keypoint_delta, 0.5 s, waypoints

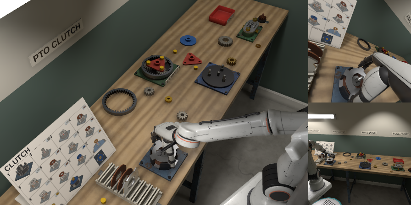R 40 1204 836, -1 100 0, -46 -1 89, 126, tips 21 -9 177, 34 138 178, 9 139 178, -14 60 80, -31 60 72. Base. Camera 1275, 0 73 68, 100 0 0

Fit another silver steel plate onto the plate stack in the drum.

R499498502538499550459500444t500512502i499494501m500493500r500500500l501499500 B500500500
